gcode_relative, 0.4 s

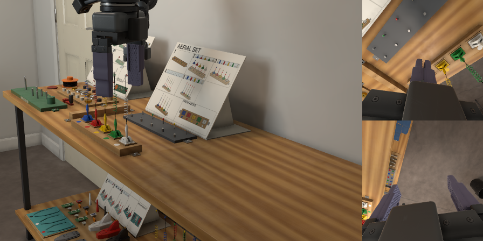R 523 -226 1100, 0 0 -100, 0 -100 0, 94. L 208 402 955, 0 1 -100, 8 -100 0, 4. Base. Camera 928 -904 1268, -38 88 -29, 92 40 2

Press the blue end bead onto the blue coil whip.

T2 G91 G1 X-81.8 Y-11.7 Z44.4 A0.0 B0.0 C0.0 S0.1
